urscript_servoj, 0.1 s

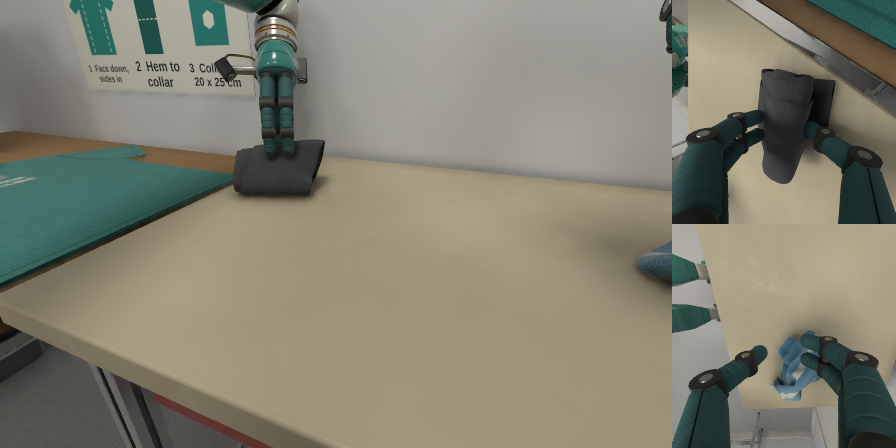R joints 114 56 -63 113 104 -99 85, 427 -81 976, 0 1 -100, 100 -1 0, 36, tips 0 -27 146, 12 26 146, -12 26 147. L joints 105 49 -83 36 -62 107 40, 573 273 846, -46 -25 -85, 75 41 -52, 43, tips 0 31 146, 12 -30 147, -12 -30 147. Torso joints 395. Base. Head 22 26. Camera 183 34 952, 84 33 -43, 37 -93 0
servoj([1.9977, 0.9764, -1.0922, 1.9718, 1.8118, -1.7290, 1.4859]) # right
rq_move(182) # right
set_thumb([0.000, -0.027, 0.146]) # right
set_index([0.012, 0.026, 0.146]) # right
set_middle([-0.012, 0.026, 0.147]) # right
servoj([1.8265, 0.8551, -1.4433, 0.6328, -1.0753, 1.8660, 0.6973]) # left
rq_move(168) # left
set_thumb([0.000, 0.031, 0.146]) # left
set_index([0.012, -0.030, 0.147]) # left
set_middle([-0.012, -0.030, 0.147]) # left
set_torso([0.395])
set_base([0.000, 0.000, 0.0000])
set_head([0.3807, 0.4487])

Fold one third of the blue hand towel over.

set_thumb([0.000, -0.028, 0.145]) # right
set_index([0.012, 0.027, 0.147]) # right
set_middle([-0.012, 0.027, 0.147]) # right
servoj([1.8295, 0.8538, -1.4445, 0.6300, -1.0785, 1.8664, 0.6920]) # left
set_thumb([0.000, 0.030, 0.146]) # left
set_index([0.012, -0.029, 0.147]) # left
set_middle([-0.012, -0.029, 0.147]) # left
